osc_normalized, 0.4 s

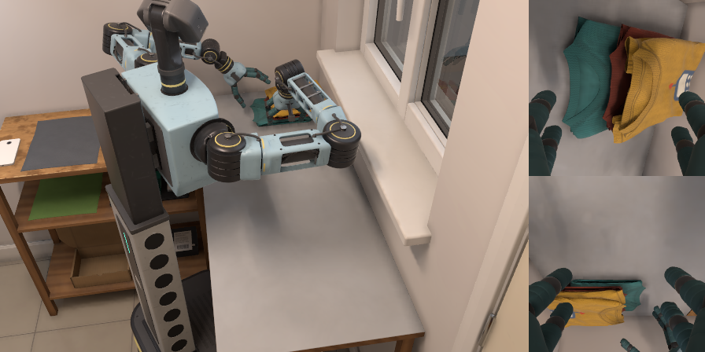R 423 70 172, 17 39 -90, -92 39 -1, 81, tips 18 -47 131, 19 50 131, -19 51 131, -19 -51 132. L 468 352 104, 59 -25 -77, 75 -19 63, 109, tips 19 63 131, 19 -62 132, -19 -62 132, -19 62 132. Base. Camera -334 -1124 1119, 37 67 -65, 86 -51 -3

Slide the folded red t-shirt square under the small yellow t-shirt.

[0.074, 0.065, -0.090, 0.006, -0.002, 0.002, 0.13, 0.000, 0.067, 0.000, 0.000, -0.077, 0.000, 0.000, -0.076, 0.000, 0.000, 0.077, 0.000, 0.044, 0.010, 0.080, -0.147, 0.165, 0.227, -1.00, 0.000, 0.008, -0.001, 0.000, 0.000, 0.000, 0.000, 0.000, 0.000, 0.000, 0.000, 0.000, 0.000, 0.000, 0.000]
